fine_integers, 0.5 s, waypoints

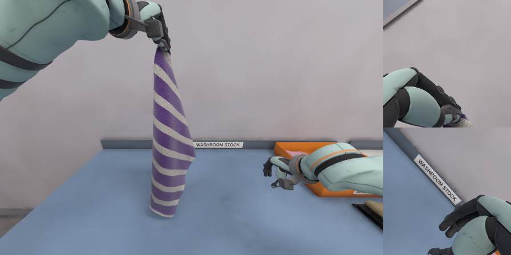R 514 -255 1009, 17 1 -99, 99 0 17, 26, tips 12 20 105, 18 59 105, 3 59 106. L 577 64 1386, 79 -23 -57, -55 16 -82, 0, tips 12 -35 105, 18 -41 105, 3 -41 106. Base. Head 0 12. Camera 205 -1 1327, 91 0 -40, 0 -100 0
51389,-25520,100947,21300,21410,1886,2645,1237,1981,10450,1775,5876,10513,345,5896,10556,57698,6366,138610,-14229,19028,-9939,0,1185,-3458,10478,1814,-4066,10504,336,-4130,10607,0,0,0,-1,2008

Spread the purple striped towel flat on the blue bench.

51400,-25544,100991,21304,21409,1887,2650,1215,1988,10416,1772,5876,10510,347,5899,10553,57698,6766,138210,-12234,21059,-10941,0,1888,-7326,7955,1425,-1443,8861,445,-2656,9712,-2,-62,1,0,2011
